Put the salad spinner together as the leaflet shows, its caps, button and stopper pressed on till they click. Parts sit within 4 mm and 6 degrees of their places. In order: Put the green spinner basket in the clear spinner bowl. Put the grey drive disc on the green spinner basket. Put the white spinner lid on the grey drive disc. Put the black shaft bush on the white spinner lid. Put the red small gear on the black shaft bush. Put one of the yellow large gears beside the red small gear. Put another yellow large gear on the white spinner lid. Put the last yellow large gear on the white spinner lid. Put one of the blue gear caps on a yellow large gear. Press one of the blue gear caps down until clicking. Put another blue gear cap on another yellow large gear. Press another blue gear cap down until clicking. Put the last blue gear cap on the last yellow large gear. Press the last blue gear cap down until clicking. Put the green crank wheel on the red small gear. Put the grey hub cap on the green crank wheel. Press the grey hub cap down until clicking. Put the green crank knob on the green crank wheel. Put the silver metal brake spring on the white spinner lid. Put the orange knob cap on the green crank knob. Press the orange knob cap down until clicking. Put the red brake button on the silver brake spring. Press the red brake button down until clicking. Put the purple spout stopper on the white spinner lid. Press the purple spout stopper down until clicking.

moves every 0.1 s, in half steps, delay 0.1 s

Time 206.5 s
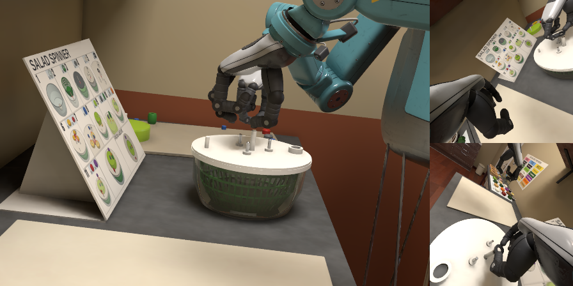C515 R524560524500600500438500422008t517530607i518562608m507544568e572548595 L513546449500600500587500451010t518471607i518435608m507456574e601497414

R502508499
R502508499502500499500
R500508500
R499510498
R500512500
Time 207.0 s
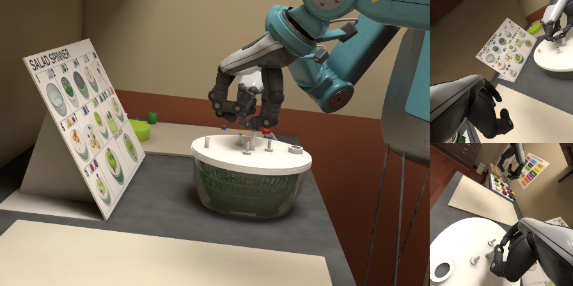C515 R524562524501600500438501422008t517530607i518562608m507544568e573549595 L513546449500600500587500451010t518471607i518435608m507456574e601497414

R500512500
R500512500
R500512500
R500512500
R500512500
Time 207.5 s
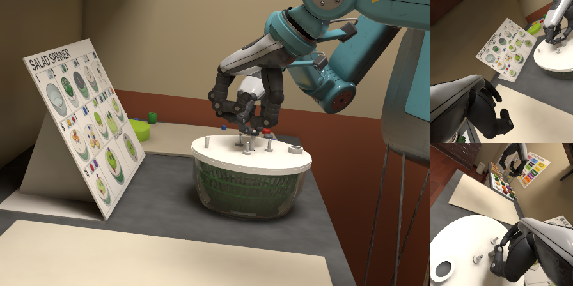C515 R524565524501600500438501422008t518530607i518562608m507544568e575549596 L513546449500600500587500451010t518471607i518435608m507456574e601497414

R500512500
R500512500
R500512500
R500512500
R500512500
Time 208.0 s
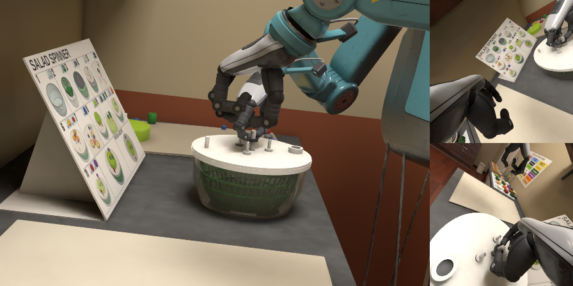C515 R524568524500600500438500422008t518530607i518562608m507544568e576550596 L513546449500600500587500451010t518471607i518435608m507456574e601497414

R500512500
R500510500
R500510500
R500512500
R500512500
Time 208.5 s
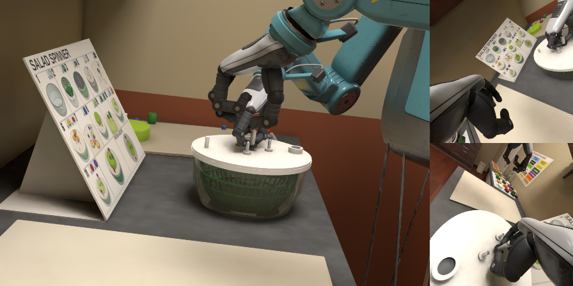C515 R524571524500600500438501422008t518530607i518562608m507544568e577550597 L513546449500600500587500451010t518471607i518435608m507456574e601497414

R500510500
hold
hold
hold
R500500500t499500499i500498499
R500498500t499500500i500499500
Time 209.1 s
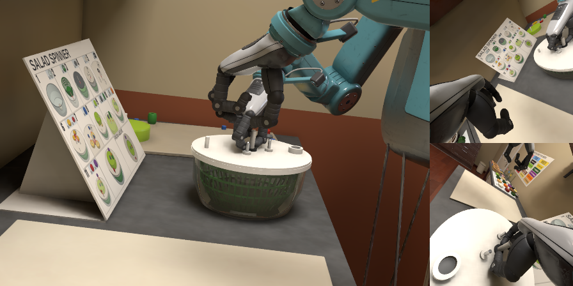C515 R524573524500600500438500422008t518530607i518562608m507544568e578550597 L513546449500600500587500451010t518471607i518435608m507456574e601497414

Rt500499500i500501500
Rt500498500i500502500
Rt500497500i499503500
R500498500t500497500i499504500
R500486500t500497500i500504500
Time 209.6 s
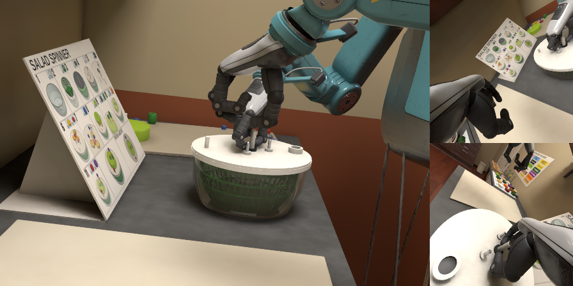C515 R524573524500600500438501422010t517528606i518563608m507544568e578550597 L513546449500600500587500451010t518471607i518435608m507456574e601497414

R501472502
R497456508i500501500
R496442520i500501500m500500502
R491432545m500500504
R487432572m500500505e482474540
